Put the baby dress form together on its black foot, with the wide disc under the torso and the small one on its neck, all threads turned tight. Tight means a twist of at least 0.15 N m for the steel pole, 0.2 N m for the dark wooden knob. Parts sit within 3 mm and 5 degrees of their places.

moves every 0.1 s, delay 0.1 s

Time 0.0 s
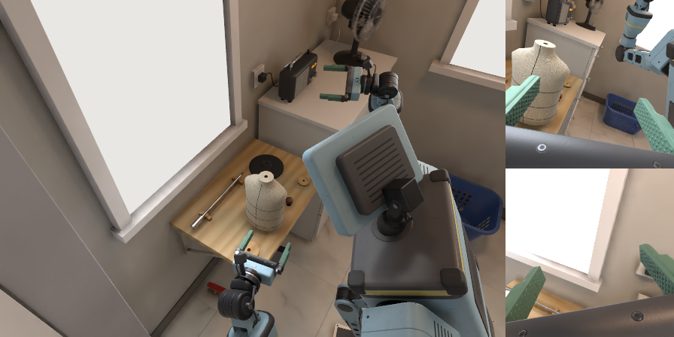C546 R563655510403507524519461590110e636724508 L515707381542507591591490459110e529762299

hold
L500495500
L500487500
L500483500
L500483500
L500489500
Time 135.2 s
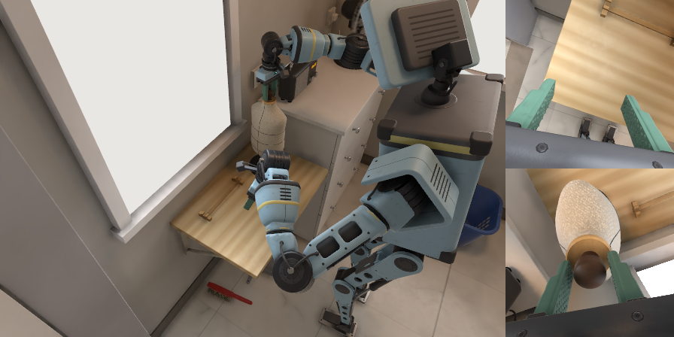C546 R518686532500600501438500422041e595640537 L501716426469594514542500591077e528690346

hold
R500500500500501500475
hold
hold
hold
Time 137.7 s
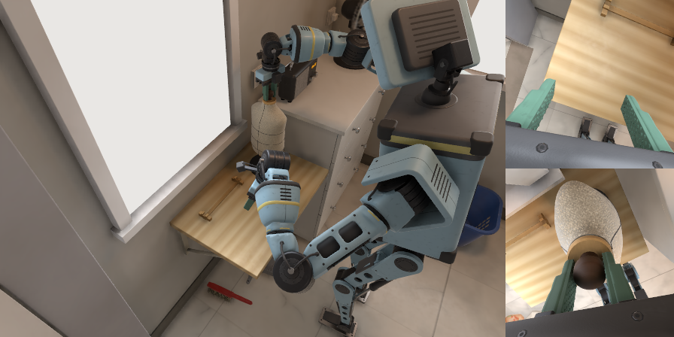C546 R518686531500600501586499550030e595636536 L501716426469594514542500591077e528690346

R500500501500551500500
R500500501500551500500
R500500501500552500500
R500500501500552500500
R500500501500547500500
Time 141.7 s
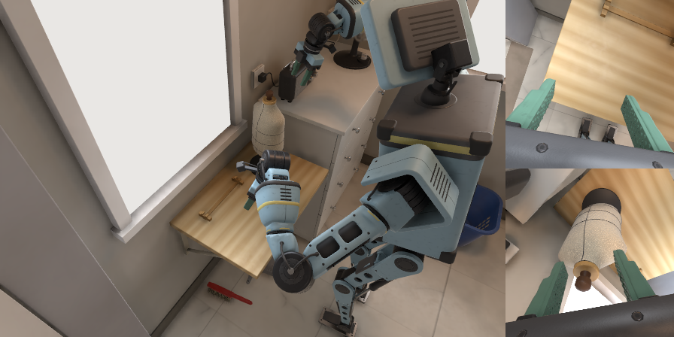C546 R545667534474596509550522416054e633608552 L501716426468594515542500591077e528690346

hold
hold
hold
hold
hold
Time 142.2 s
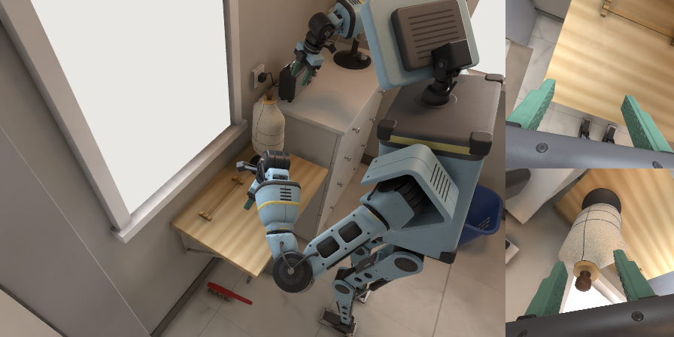C546 R545667534474596509550522416054e633608552 L501716426468594515542500591077e528690346

done
